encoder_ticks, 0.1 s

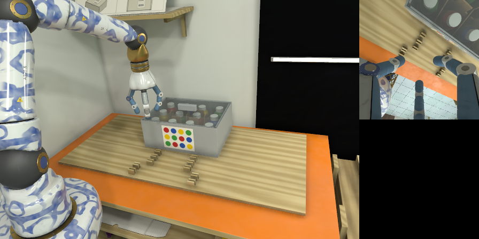R joints -22 19 -42 102 15 64 63, 477 -89 225, 0 1 -100, 4 -100 -1, 60, tips 0 -38 147, 33 19 146, -33 19 147. Torso joints 577. Base. Camera -252 -566 617, 80 39 -45, 39 -91 -9
1794,2264,1568,3214,2214,2776,2763,60,0,-38,147,33,19,146,-33,19,147,577,0,0,2048

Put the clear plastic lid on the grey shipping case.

done
